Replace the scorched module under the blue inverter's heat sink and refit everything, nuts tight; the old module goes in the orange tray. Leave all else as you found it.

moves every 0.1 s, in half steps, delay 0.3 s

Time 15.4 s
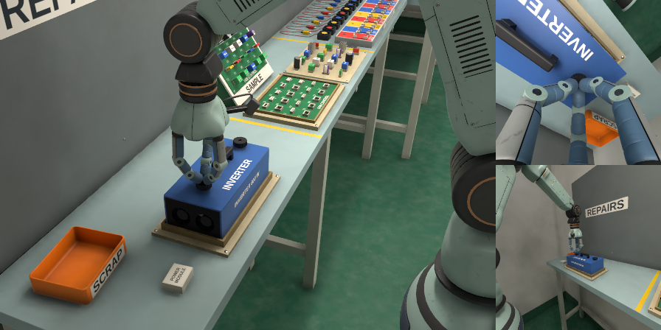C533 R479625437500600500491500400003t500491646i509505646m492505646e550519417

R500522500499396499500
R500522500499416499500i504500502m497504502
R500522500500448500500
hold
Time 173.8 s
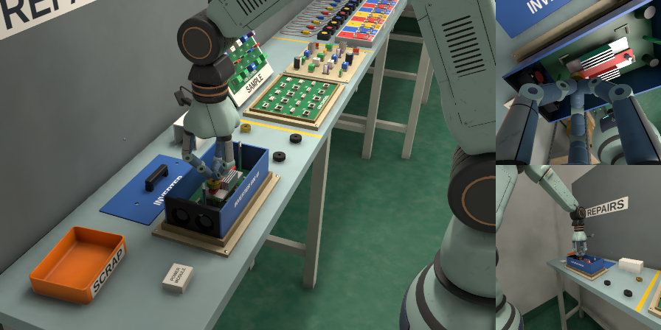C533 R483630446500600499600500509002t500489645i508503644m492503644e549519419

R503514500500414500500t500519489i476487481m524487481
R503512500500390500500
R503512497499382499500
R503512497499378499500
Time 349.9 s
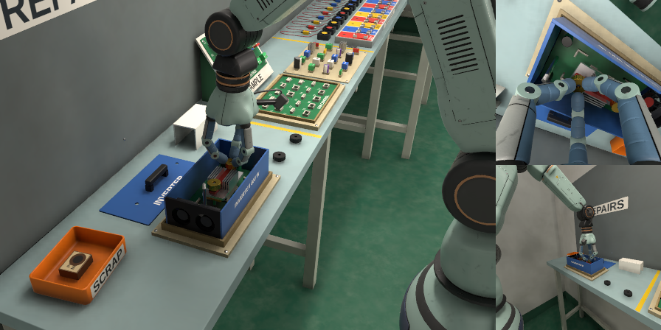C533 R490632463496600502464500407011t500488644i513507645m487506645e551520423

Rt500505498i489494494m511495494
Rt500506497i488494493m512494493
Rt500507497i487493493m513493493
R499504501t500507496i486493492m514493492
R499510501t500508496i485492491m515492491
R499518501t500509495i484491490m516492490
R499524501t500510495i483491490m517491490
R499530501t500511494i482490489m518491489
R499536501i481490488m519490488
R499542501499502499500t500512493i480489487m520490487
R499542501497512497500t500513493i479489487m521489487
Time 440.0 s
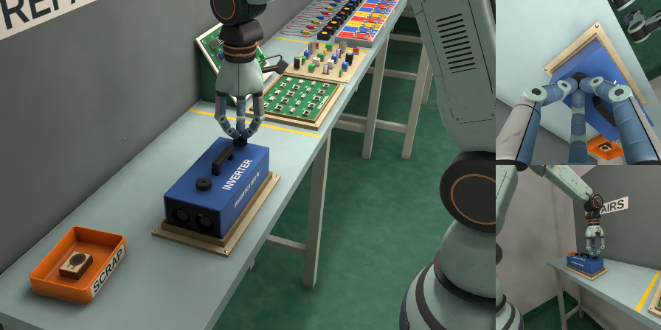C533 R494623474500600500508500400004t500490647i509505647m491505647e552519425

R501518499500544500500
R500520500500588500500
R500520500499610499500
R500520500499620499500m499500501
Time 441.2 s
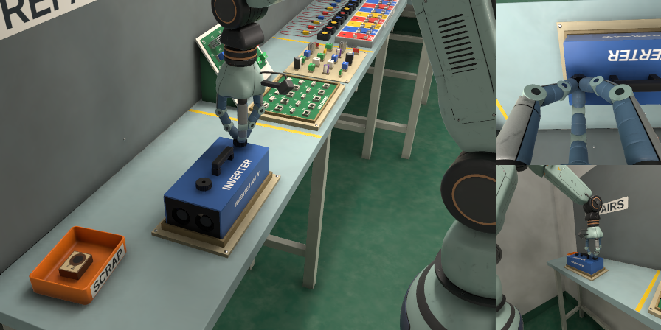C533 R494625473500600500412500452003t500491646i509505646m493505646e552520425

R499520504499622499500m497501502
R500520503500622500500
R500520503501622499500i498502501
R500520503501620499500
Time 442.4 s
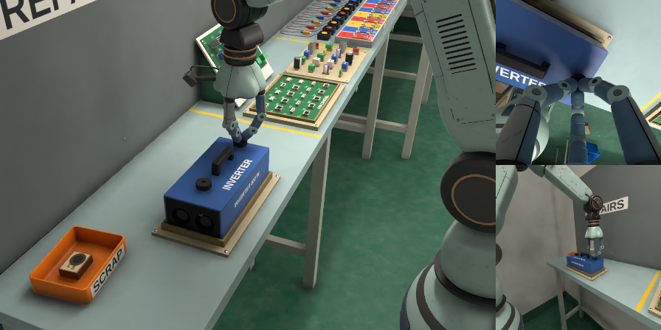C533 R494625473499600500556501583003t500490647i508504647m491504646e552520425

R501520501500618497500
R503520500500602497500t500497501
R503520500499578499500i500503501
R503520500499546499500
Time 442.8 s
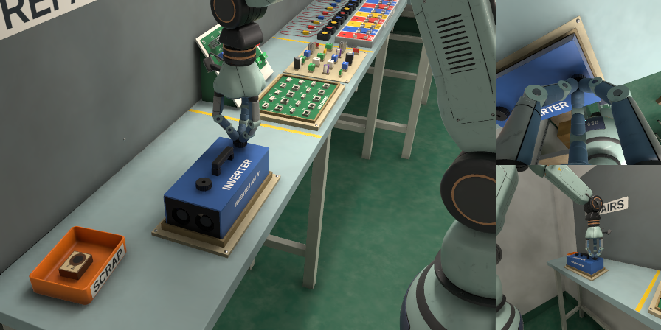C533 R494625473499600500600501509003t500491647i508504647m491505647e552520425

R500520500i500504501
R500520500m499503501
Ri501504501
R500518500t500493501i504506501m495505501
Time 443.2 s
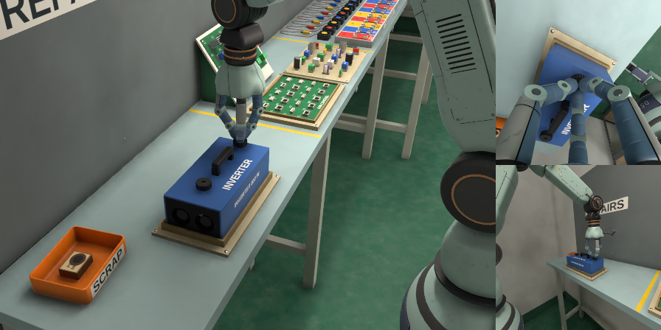C533 R494625474499600500589501454003t500490646i508504646m491504647e552520425

R501506499t500491501i505507501m495506501
R501494499500498500500t500491502i506507502m494506502
R500490500500474500500t500492502
R500492500500442500500t500504500i499498500m502498500
R499498501500412500500t500507499i496495499m505495499
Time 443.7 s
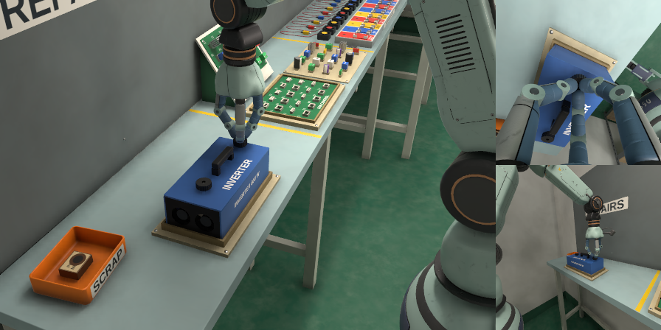C533 R494625473500600500588500453008t500488646i509507646m490506646e552520425

R500500500500392500500i495494499
R500500500500386500500t500503498i496496498m504497498
R500500500500382500500t500506497i492494496m508495496
R500500500499382501500t500502499i498498498m503498498
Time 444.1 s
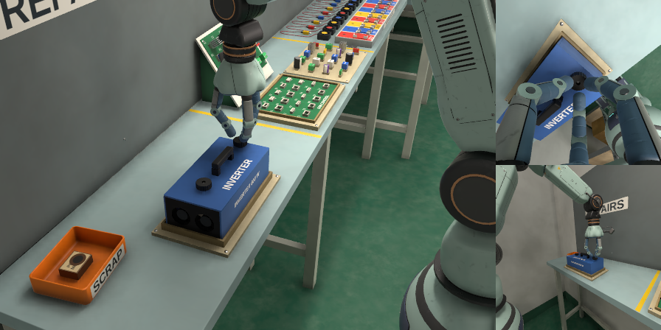C533 R494624474500600500600500492013t500486647i512509647m488508647e552519425

R500500500499382501500t500505499i494496497m506496497
R501500501500382500500t500503499
R500500500500382500500t500506497i492495495m508495495
R500500500500382500500t500498501i502501501m498502501
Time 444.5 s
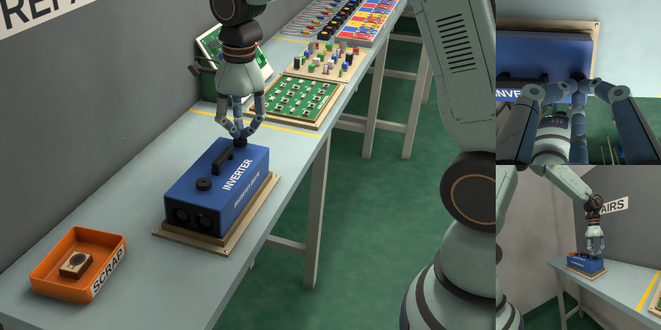C533 R494624473500600500570500571000t500491645i507504645m493504645e552519424

R500500500500382500500i502502502m498502502
R500502500499382499500i502502502
R500502500499382499500i501501501
R500500500499382501500
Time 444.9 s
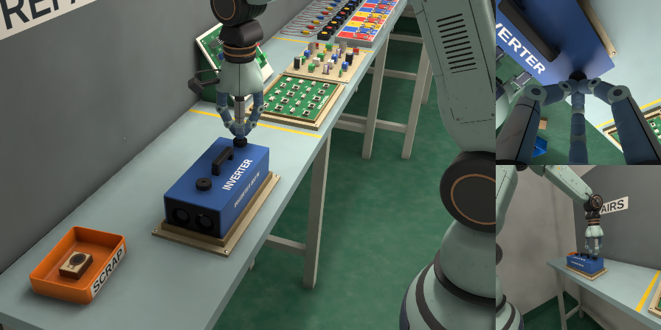C533 R494624474500600500489500599000t500492645i506503645m493503645e552519424

R500500500499382501500
R500500500500382500500
R500500500500380500500
R500500500500382500500
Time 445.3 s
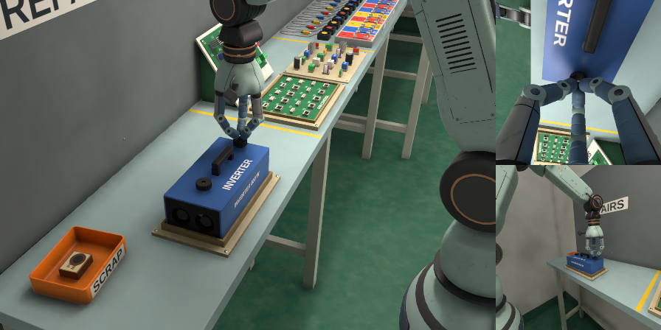C533 R494624473500600500416500554004t500490646i508505647m491505647e552519425

R500500500500382500500
R500500500500382500500
R500500500500382500500
R500500500500382500500
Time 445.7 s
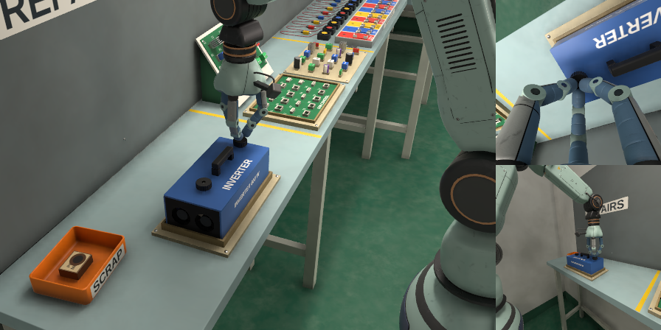C533 R494624474500600500405500469004t500490646i508505647m491505647e552519424

R500500500500382500500
R500500500500382500500
R500502500500386500500
R500508500500402500500
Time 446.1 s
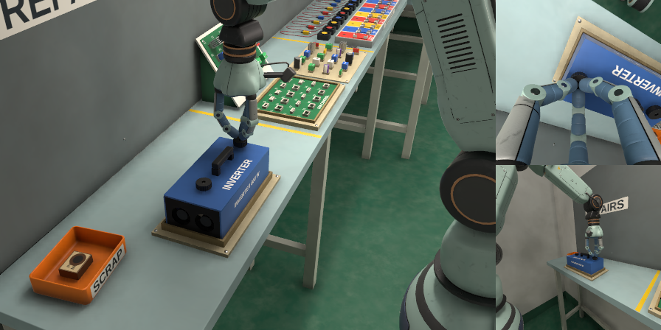C533 R494624474500600500465500406004t500490646i508505647m491505647e552519424

R500514500499430499500
R500518500500486500500
R500518500500544500500
R500520500500586500500
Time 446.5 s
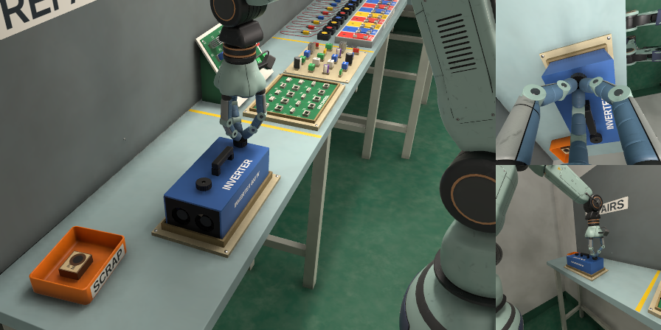C533 R494624474500600500545500411004t500490646i508505647m491505647e552519425

R500520500499610499500t500500501
R500520500499620499500t500502500i497498499m503498499
R500520500499622499500t500506497i492495495m508495495
R500520500499622499500t500509495i487493492m512491492
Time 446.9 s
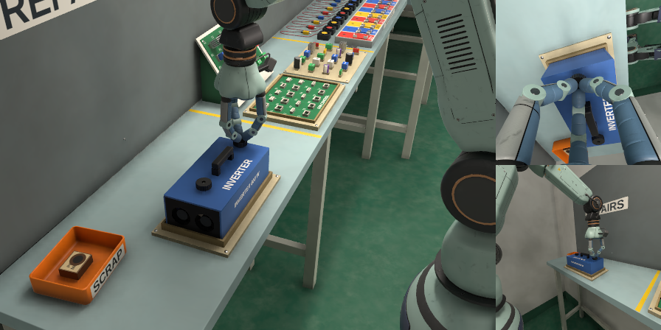C533 R494625473500600501526501403004t500490646i509505646m492505646e552520425

R501518499499622499500t500507496i489494494m510493494
R500516497499620499500t500507497i489495494m509493494
R500516497499620499500i489495494m510493494
R499516499499620499500
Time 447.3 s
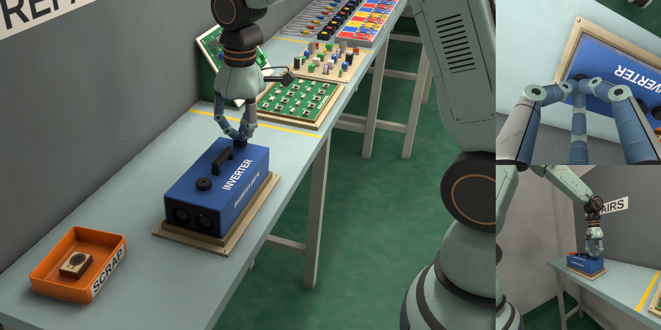C533 R494625474499600500441500419000t500493644i507503644m495505644e552520425

R499516499500622500500
R497516497500622500500
R496516499500622500500
R497516500500620500500
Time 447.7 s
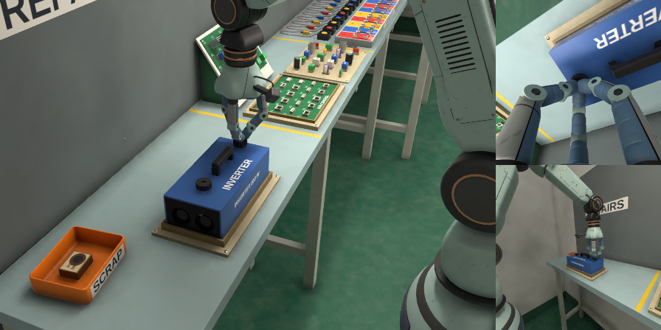C533 R494625474500600500400500494000t500493644i507502644m495504644e551520425

R497516500500620500500
R496516502500622500500
R497516503500622500500
R497516503501620501500
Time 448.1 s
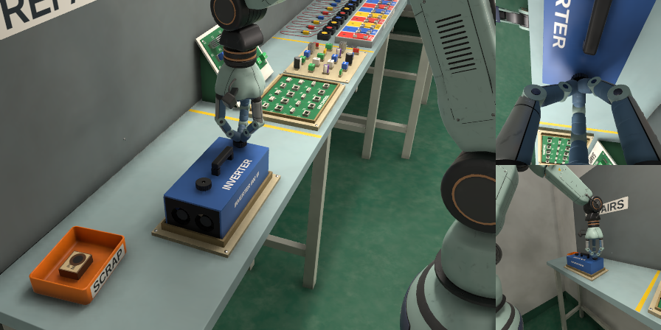C533 R495626473500600500432500574000t500493644i507502644m495504644e551520425

R497516503503620500500
R499516504501622499500
R499516504501622499500
R500516506501622499500
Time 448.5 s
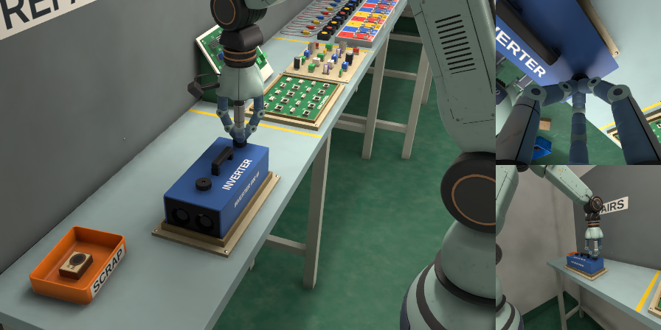C533 R494626473500600500515500599000t500493644i507502644m495504644e551520425

R500516506501620499500
R503516506501622499500
R503516506501618499500
R503516506500600497500
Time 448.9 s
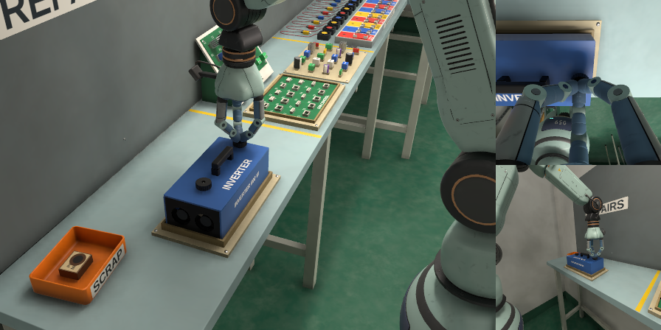C533 R494626473500600500586501551000t500493644i507502644m495504644e551520425

R504516504500578497500
R504516504500544497500
R506516503500516497500
hold
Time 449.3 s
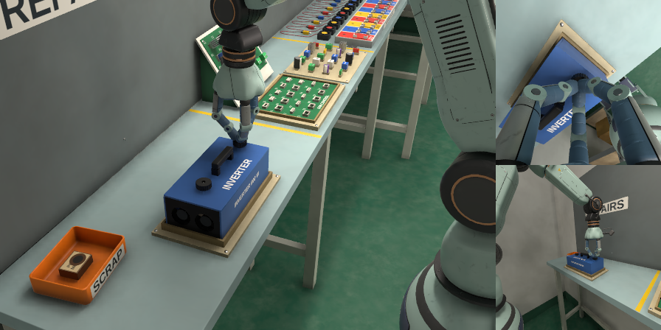C533 R493626473499600500596501471000t500493644i507502644m495504644e551520425

hold
R506502503500502497500t500506498i490496495m508495495
R506492503500498497500t500501499i496499498m502498498
R503490503499472499500t500496501i503503501m495502501
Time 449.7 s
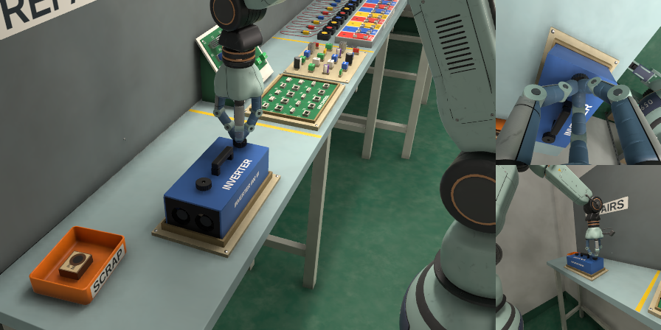C533 R493626473499600500588501453000t500493644i507502644m495504644e551520425

R500492500500442500500t500498502i502502502m497501502
R500496500500414500500
R500498500500394500500t500500501
R500500500500384500500
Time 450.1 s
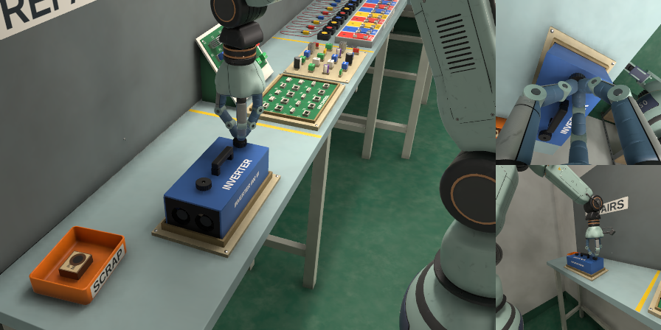C533 R494624474500600500592500461000t500491645i507503645m494504645e552520425

R500502500500382500500
R500500500499382501500
R500500500497382500500
R500500500500382500500
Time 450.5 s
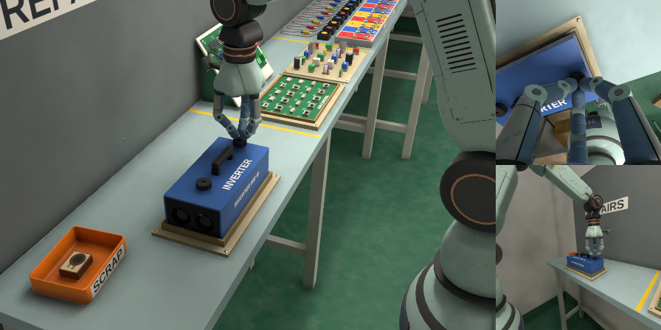C533 R494624474500600500594500535004t500490647i509505647m492505647e552519425

R500500500500382500500
R500500500500382500500
R499500501499382501500
R500500500499382501500
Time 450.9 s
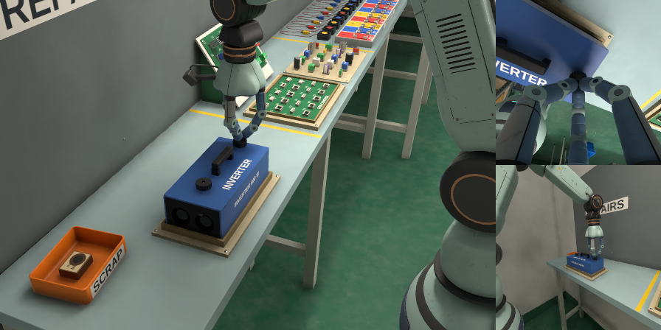C533 R494624474500600500532500595004t500490647i509505647m492505647e552519425

R500500500500382500500
R500500500500382500500
R500500500499382499500
R500502500500382500500
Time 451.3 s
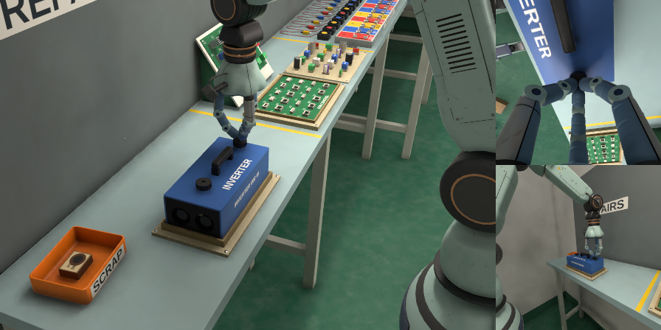C533 R494624474499600500447500585004t500490647i509505647m492505647e552519425

R500502500500382500500
R500500500500382500500
R500500500500382500500
R500500500500384500500
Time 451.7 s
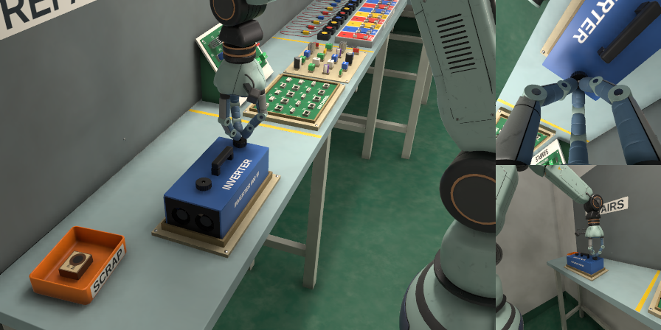C533 R494624474500600500401500512004t500490647i509505647m492505647e552519425

R500500500500382500500
R500500500500382500500
R500500500499382499500
R500500500499382499500
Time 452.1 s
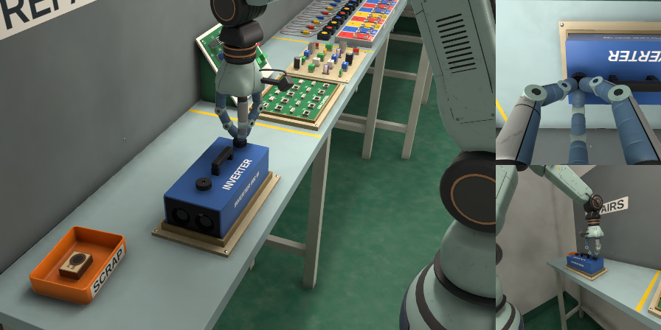C533 R494624474500600500428500431004t500490647i509505647m492505647e552519425

R500502500499386501500
R500508500499400501500
R500514500500428500500
R500518500500486500500
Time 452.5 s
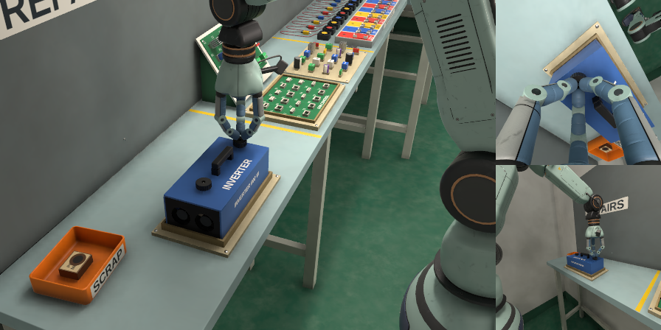C533 R494624474500600500508500400004t500490647i509505647m492505647e552520425

R500520500500546500500
R500520500500588500500
R500520500499610499500m499500500
R500520500499618499500
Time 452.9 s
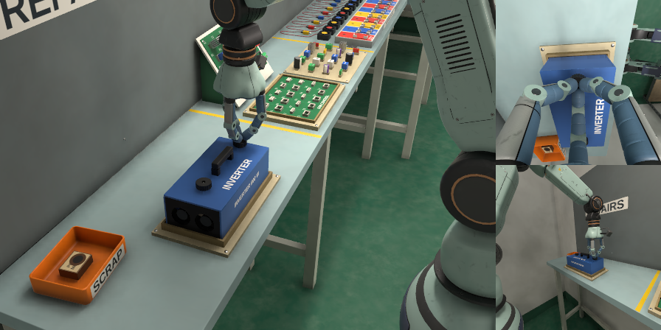C533 R494625474500600500553500415003t500490646i509505647m492505646e552520425

R500520500500622497500
R500520500500620497500i499500501m499500501
R499520501500620500500
R499520501500622500500
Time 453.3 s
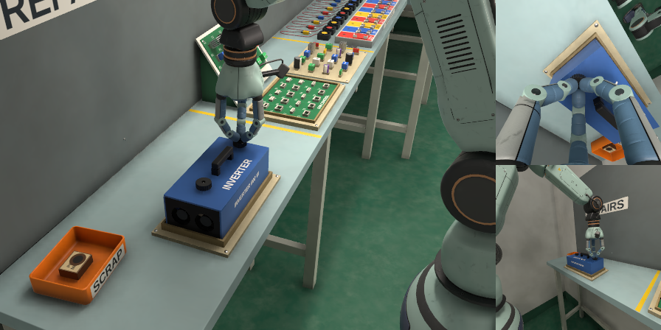C533 R494625473499600500482500402004t500491646i509505646m492505646e552520425

R499520501500622500500t500498501m498500501
R500520503500620500500
R500520503500622500500
R500520503499622499500
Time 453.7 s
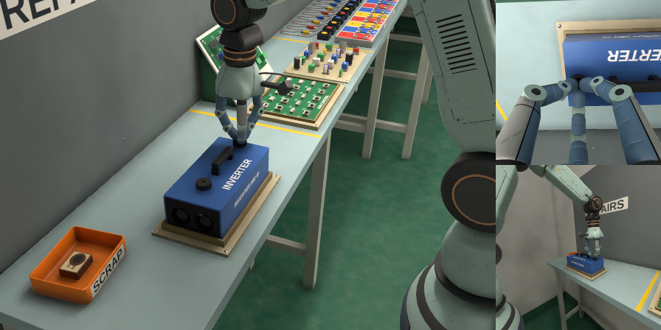C533 R494625473500600500412500452004t500491646i509505646m492505646e551520425

R502520504500622497500
R503520503500620497500t500499502i499501501m497501502
R503520503501620499500
R503520503501622499500
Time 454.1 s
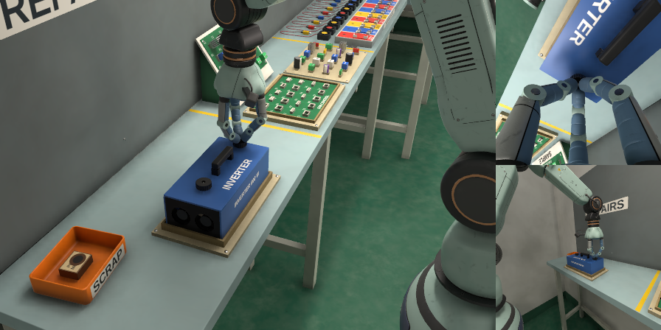C533 R494625473499600500407499538004t500490646i509504646m492505646e551520425

R503520503501618499500t500498501
R503520503499600499500i498501501
R503520503499578499500i498502501
R503520503500546497500t500498501
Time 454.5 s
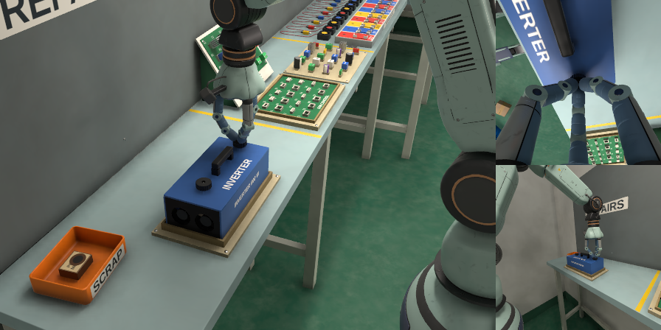C533 R494625473499600500471500596003t500491647i509505647m492505647e551520425

R503520500
hold
Rm497503502
R503518500t500494501i503505501m494505501
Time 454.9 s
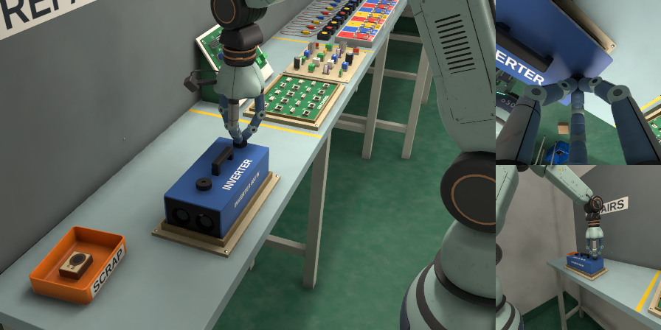C533 R494625474499600500526500596003t500490647i508504647m491504647e551520425

R503508500t500493501i504506501m493506501
R503496500499498499500t500491501i506507501m491507501
R503492500500480500500t500479501i517514501m481512501
R501492501500458500500t500485500i515509500m487507500
R500494500500436500500t500492499i510504499m493503499
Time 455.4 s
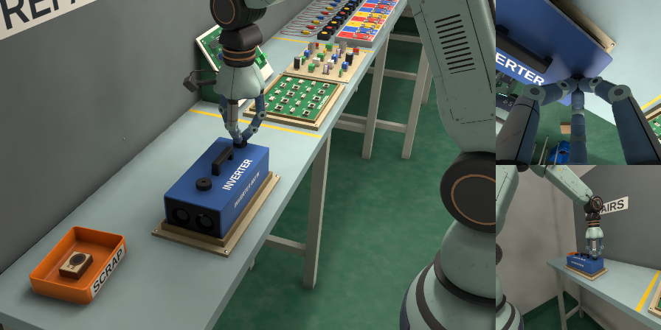C533 R494625473500600500527500596007t500488646i509505646m490506646e551520425

R499496501500420500500t500501499i503499499m500499499
R500500500500412500500
R500504500500414500500
R500502500500426500500
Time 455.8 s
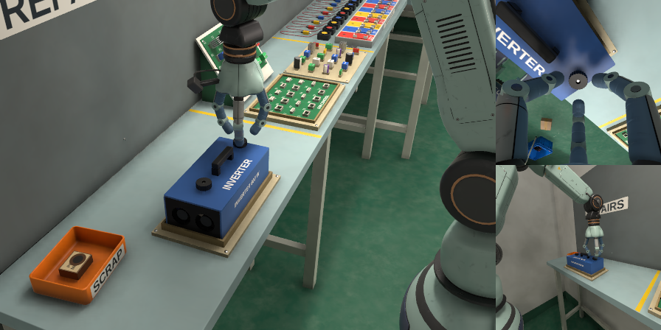C533 R494624474500600500498500600042t500471647i524516647m475515647e552519425

R500500500500444500500
R500506500500468500500
R500518500
R500522500
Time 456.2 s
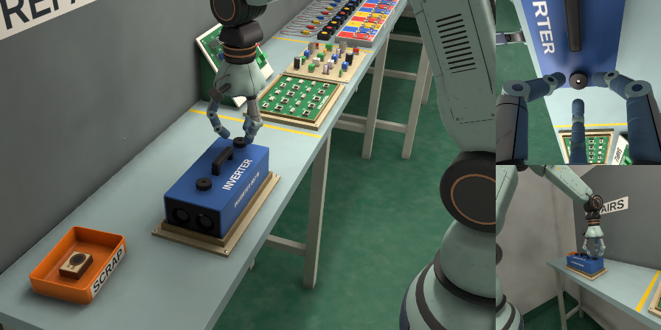C533 R494624474500600500440500580039t500473646i524514646m476514646e552519425

R500518500t500506500i495497500m505498500
R500510500t500502500i498499500m502499500
Rt500508497i490494496m511494496
Rt500505500i496498500m504498500
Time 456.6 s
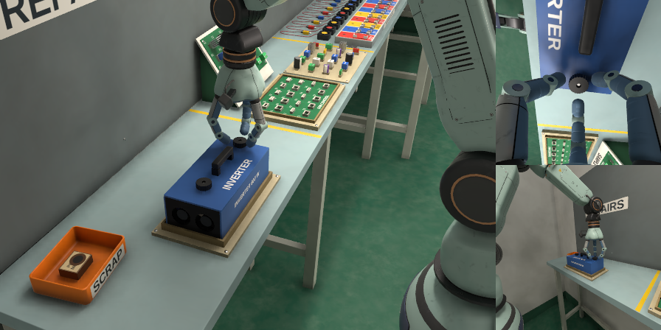C533 R494627474500600500429500571039t500473646i524514646m476513646e551520425

Rt500504501
Rt500498501i501500501m498501501
Rt500506496i490494495m509495495
R500502500t500514492i481488488m518489489
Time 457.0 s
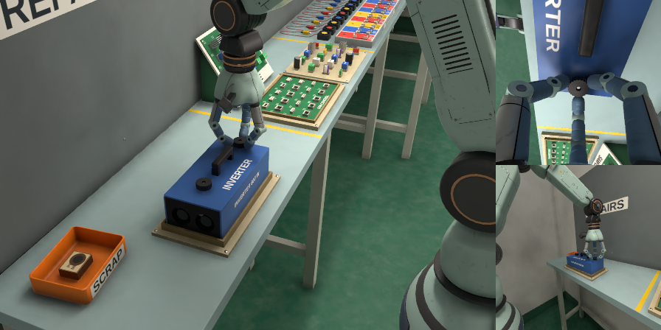C533 R494628474500600500429500571025t500479645i518511645m483510645e551520426

Rt500510495i487492493m513493493
Rt500510496i486492493m513493494
Rt500511495i486491492m514493493
hold
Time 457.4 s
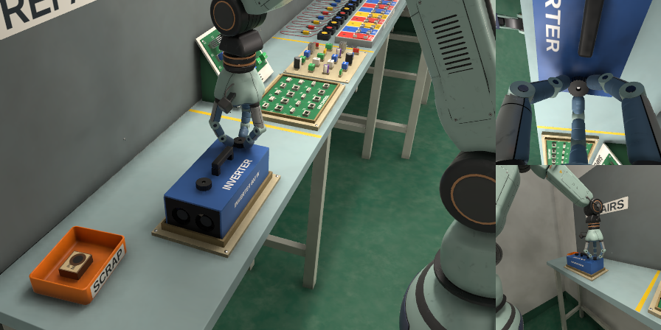C533 R494628474500600500429500571022t500480645i517510645m484509644e551520426

hold
R500500500500512500500
R500500500500526500500
R500500500500536500500
R500500500500544500500
R500500500500548500500
R500500500500548500500
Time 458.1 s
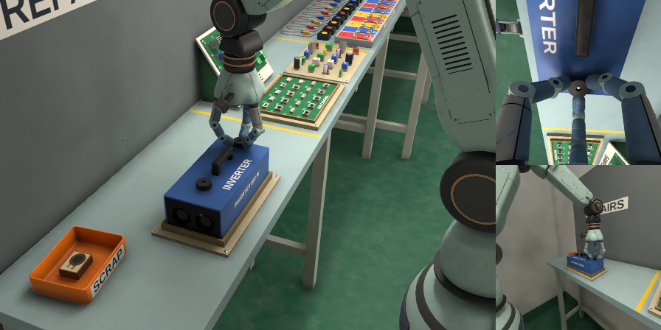C533 R494628474500600500436500577022t500481645i517509645m485510644e551520426

R500500500500548500500i484493492m512491493
R500500500500548500500
R499500499500548500500
R499500499500548500500
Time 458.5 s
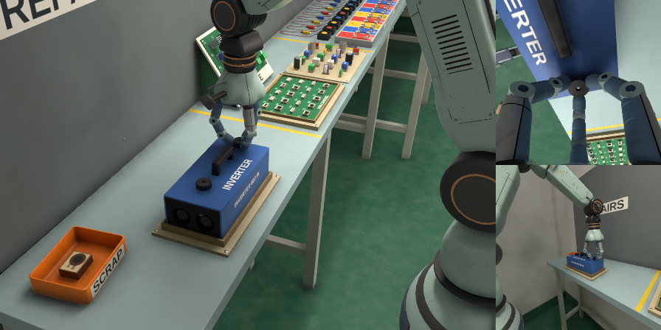C533 R494628474500600500466500594022t500480645i518509645m485510644e550520426

R500500500500548500500t500513494i481492490m514488491
R499500501500548500500t500515493i478491488m517487489
R499500501501548499500t500517491i476491486m519485487
R497500500501546499500m518485487
